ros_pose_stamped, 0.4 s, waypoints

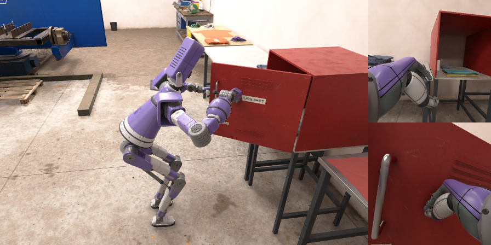R 465 -120 1062, 16 57 -81, 74 48 48, 0, tips 15 41 125, 21 51 126, 4 49 125, -12 51 122. L 485 306 883, 51 -60 -62, -85 -23 -47, 47, tips 15 -16 124, 21 -78 125, 4 -78 125, -12 -78 122. Base. Camera -46 -1531 1742, 13 86 -50, 99 -15 0
right_pose: {position: {x: 0.4650, y: -0.1196, z: 1.0622}, orientation: {x: -0.409, y: -0.858, z: -0.305, w: 0.054}}
right_gripper: {position: 0.0000}
right_thumb: {thumb_x: 0.0146, thumb_y: 0.0409, thumb_z: 0.1245}
right_index: {index_x: 0.0211, index_y: 0.0508, index_z: 0.1257}
right_middle: {middle_x: 0.0042, middle_y: 0.0493, middle_z: 0.1249}
right_ring: {ring_x: -0.0125, ring_y: 0.0512, ring_z: 0.1218}
left_pose: {position: {x: 0.4851, y: 0.3056, z: 0.8832}, orientation: {x: 0.655, y: -0.618, z: 0.431, w: 0.047}}
left_gripper: {position: 0.0467}
left_thumb: {thumb_x: 0.0152, thumb_y: -0.0160, thumb_z: 0.1244}
left_index: {index_x: 0.0210, index_y: -0.0776, index_z: 0.1253}
left_middle: {middle_x: 0.0036, middle_y: -0.0778, middle_z: 0.1254}
left_ring: {ring_x: -0.0125, ring_y: -0.0782, ring_z: 0.1220}
base: {forward: 0.0000, left: 0.0000, turn_left: 0.000}

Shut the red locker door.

right_pose: {position: {x: 0.5020, y: -0.0746, z: 1.0622}, orientation: {x: -0.416, y: -0.856, z: -0.306, w: 0.006}}
right_thumb: {thumb_x: 0.0154, thumb_y: 0.0446, thumb_z: 0.1234}
right_index: {index_x: 0.0208, index_y: 0.0481, index_z: 0.1248}
right_middle: {middle_x: 0.0042, middle_y: 0.0491, middle_z: 0.1247}
left_pose: {position: {x: 0.4853, y: 0.3064, z: 0.8829}, orientation: {x: 0.655, y: -0.618, z: 0.432, w: 0.048}}
left_gripper: {position: 0.0464}
left_thumb: {thumb_x: 0.0151, thumb_y: -0.0158, thumb_z: 0.1244}
left_index: {index_x: 0.0210, index_y: -0.0768, index_z: 0.1253}
left_middle: {middle_x: 0.0037, middle_y: -0.0770, middle_z: 0.1253}
left_ring: {ring_x: -0.0125, ring_y: -0.0775, ring_z: 0.1220}
base: {forward: -0.0001, left: 0.0001, turn_left: 0.000}
